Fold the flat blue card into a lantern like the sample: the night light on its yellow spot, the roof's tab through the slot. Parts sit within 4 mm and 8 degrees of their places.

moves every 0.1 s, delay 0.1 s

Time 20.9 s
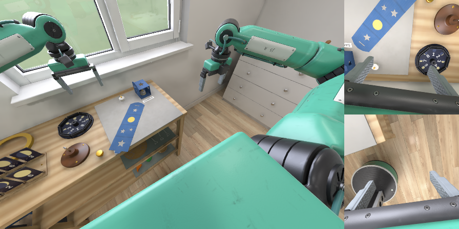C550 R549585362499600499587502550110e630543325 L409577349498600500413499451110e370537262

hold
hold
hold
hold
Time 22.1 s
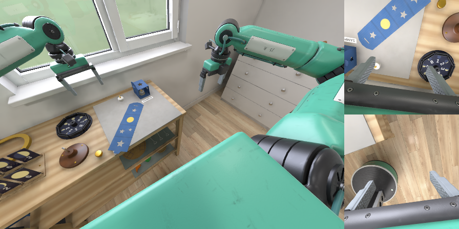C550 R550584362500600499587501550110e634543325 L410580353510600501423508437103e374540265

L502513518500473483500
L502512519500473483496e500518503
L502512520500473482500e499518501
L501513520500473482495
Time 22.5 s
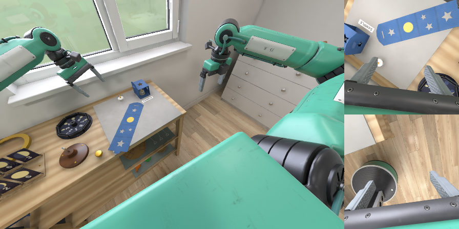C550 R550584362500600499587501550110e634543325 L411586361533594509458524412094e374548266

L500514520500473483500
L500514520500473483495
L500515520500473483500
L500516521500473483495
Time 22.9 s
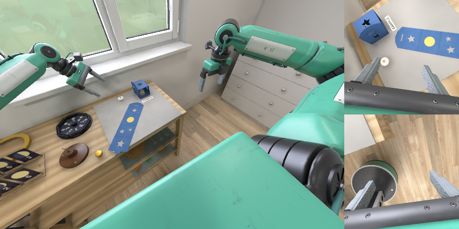C550 R550584362500600499587501550110e634543325 L411591370548584524497528404084e373557265

L499518521500473483500e498524494
L498520521501473482497e498524495
L498525521501473482500e499525494
L497530521500473483496
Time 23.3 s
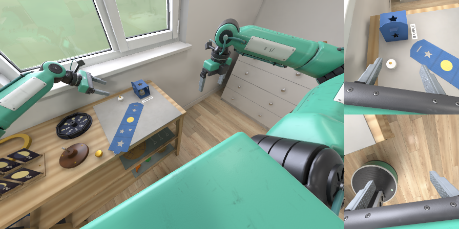C550 R550584362500600499587501550110e634543325 L411601381555569548547522415076e371568262

L497538520500473483500
L497543519500474484500
L497539516500479487500
L498529511500484490500
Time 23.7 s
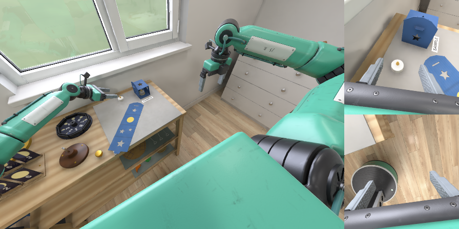C550 R550584362500600499587501550110e634543325 L409618390548556568580505440072e372580260

L499515505501491495500
L500504500501497499497
L500499499500500500497
hold
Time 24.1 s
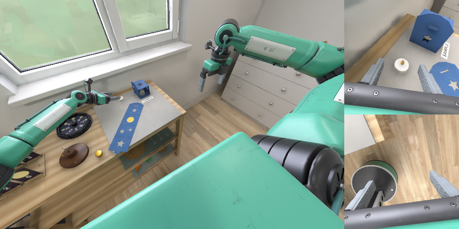C550 R550584362500600499587501550110e634543325 L409624392543553573586500449069e374585260

hold
hold
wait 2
L500498497
hold
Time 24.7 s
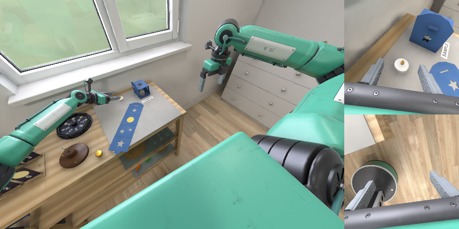C550 R550584362500600499587501550110e634543325 L409624392544553573586500449069e374585260

hold
hold
L504505503500500500497
L508512508
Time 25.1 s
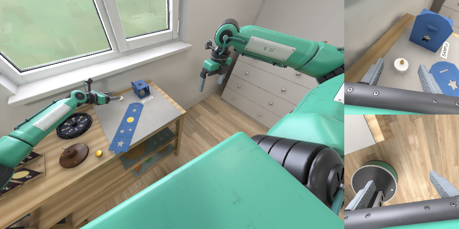C550 R550584362500600499587501550110e634543325 L409624392544553573586500449069e374585260

L510518511500500500494
L510520512500500500486
L507518508e516509512
L504514504
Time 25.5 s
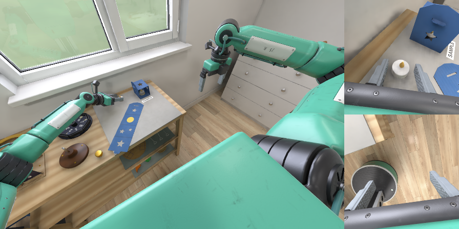C550 R550584362500600499587501550110e634543325 L413632397544553572586499448052e380590265

L501507501
hold
hold
L500498499501500500480
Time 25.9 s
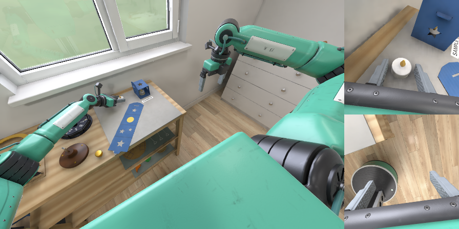C550 R550584362500600499587501550110e634543325 L414635398544553572586500448052e383591266

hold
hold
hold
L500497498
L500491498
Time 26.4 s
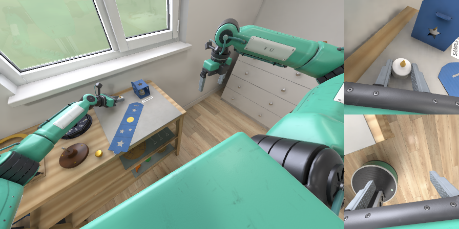C550 R550584362500600499587501550110e634543325 L414635398544553573586500448036e383591266

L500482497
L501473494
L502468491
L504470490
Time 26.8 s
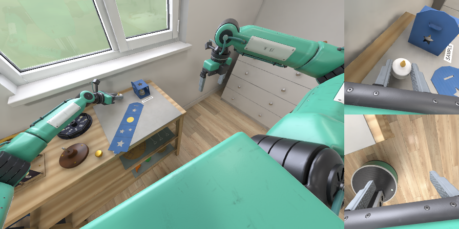C550 R550584362500600499587501550110e634543325 L414627397544553573586500449037e380588265

L503477490
L502487493e494489497
Le499495501
L501498499500500500500
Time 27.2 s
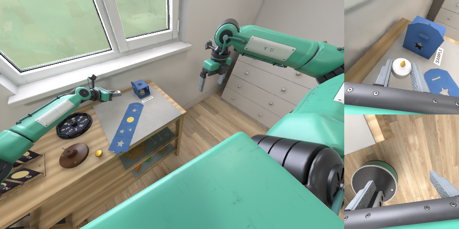C550 R550584362500600499587501550110e634543325 L415619394544553573586500449036e375581262

hold
hold
R486501501500502500500 L502498485500502500500
R470504503500504500500 L505497470500505500500
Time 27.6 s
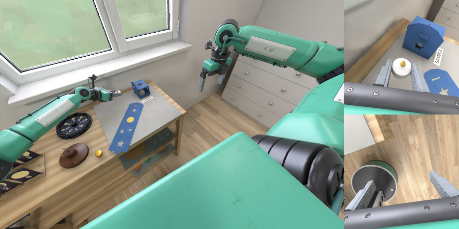C550 R550585362500600499587501550110e634543325 L416619394544553573586500448036e375581262

R453507506501507500500 L506498454500508500500
R443509508501509500500 L509497444500511500500
R438510509501509500500e445468536 L511496438500512500500e476504459
R437510509501509500500e440471534 L512496436500513499500e478503458
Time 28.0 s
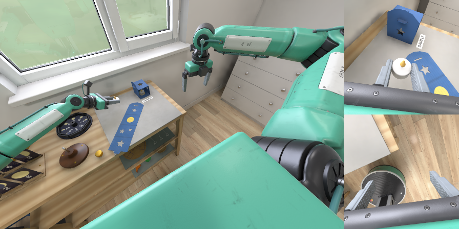C550 R529588366500600499592500540110e620533336 L420619374552553567579500438036e366581250

R437511509501509501500e438478531 L512497436500513499500e481503458
R436511510500510501500e436486528 L511497439500512500500
R436511510500510501500e434490524 L509497450500510500500
R436511510501509501500 L506498463500508500500
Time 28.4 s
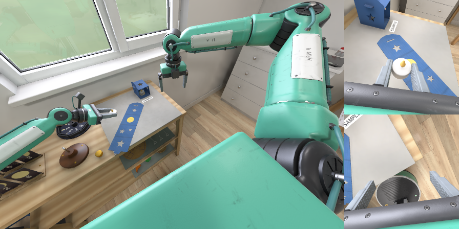C550 R505593369501600499596500528110e594523349 L424618350562553558569500427036e358582231

R437511510501509501500 L504498480
R437512510501510501500 L502499492
R438515510501510501500e433507509
R440520510501509501500e434511505
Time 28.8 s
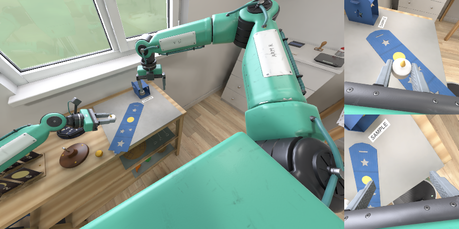C550 R475599374501600500599500512110e567522356 L426618340566553554563500423036e356582225

R445528509501509501500
R450536508501509501500
R458544507501508501500
R466547506500507501500 L501499500
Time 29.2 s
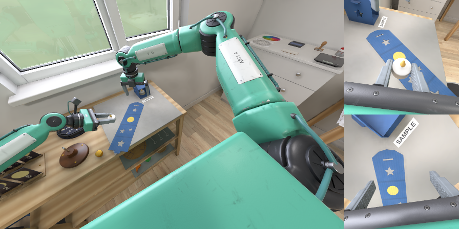C550 R451613377501600500600499499110e541529357 L426618340566553554563500423036e356582225

R476540505500506501500
R484529504501504501500
R492514502
R498504500e492503498
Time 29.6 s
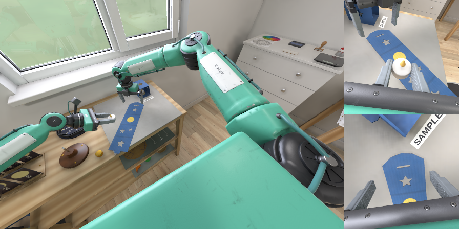C550 R441629379500600500600500492110e527541356 L426618341566553554563500423036e356582224

hold
hold
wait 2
R502498500 L502499500
R503497500
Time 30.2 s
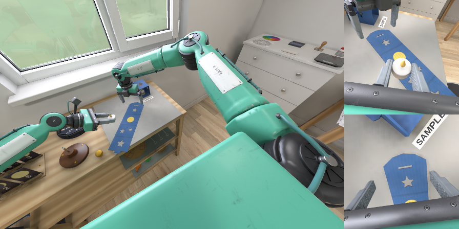C550 R441629379500600500600500492110e525541356 L426617341566553554563500423036e356582225

L502499500
hold
hold
hold
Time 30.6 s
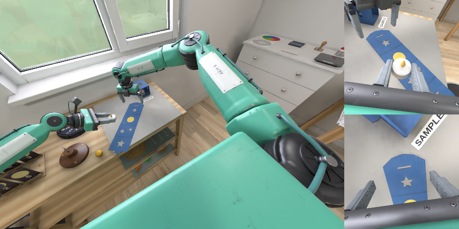C550 R441629379500600500600500492110e526541356 L426617341566553554563500423036e356582225

R504508498
R506517496 L501499500
R506519496
R504516497
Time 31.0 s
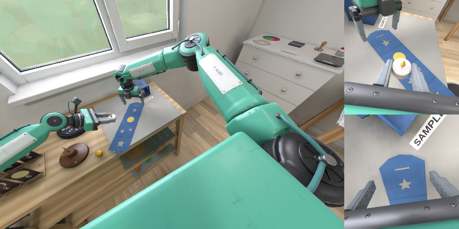C550 R443633378500600500600500492110e526543356 L426618341566553554563500423036e356582225

R503513498
R502510499 L501499499
R501506500
hold
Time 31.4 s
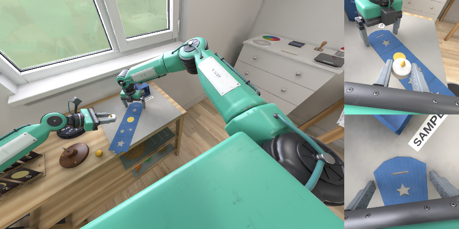C550 R443638378500600500600500492110e526546357 L426618341566553554563500423036e356582225

hold
R501502500500500500485
hold
hold
